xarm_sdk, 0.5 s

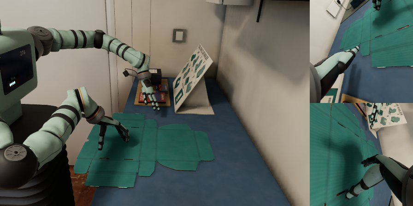R 427 -80 902, 14 -24 -96, 77 64 -4, 81, tips 13 -10 103, 18 89 104, 4 89 106. L 522 243 910, -12 12 -99, -62 77 17, 25, tips 47 -87 63, 22 -120 82, 3 -129 86. Base. Camera 578 -764 1382, -1 91 -42, 100 2 2
right.set_servo_cartesian([426.8, -79.7, 901.8, -177.5, 16.0, 130.3])
right.set_gripper_position(850)
right.move_thumb(12.7, -10.5, 103.3)
right.move_index(17.7, 89.3, 104.2)
right.move_middle(3.9, 89.3, 105.8)
left.set_servo_cartesian([521.6, 243.2, 910.5, 170.1, -0.9, -141.1])
left.set_gripper_position(264)
left.move_thumb(46.9, -86.9, 62.8)
left.move_index(22.2, -120.0, 81.5)
left.move_middle(3.4, -129.0, 86.0)
base.move(0.0, 0.0, 0.0)

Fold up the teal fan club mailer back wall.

right.set_servo_cartesian([410.9, -22.8, 879.6, -179.6, 23.6, 143.8])
right.move_thumb(12.6, -10.3, 103.3)
right.move_index(17.8, 89.0, 104.3)
right.move_middle(3.9, 89.5, 105.7)
left.set_servo_cartesian([562.9, 245.6, 903.0, 173.4, -0.2, -149.7])
left.move_thumb(46.7, -87.0, 62.8)
left.move_index(22.1, -120.1, 81.5)
left.move_middle(3.4, -129.1, 86.2)
base.move(0.0, -0.2, 0.0)
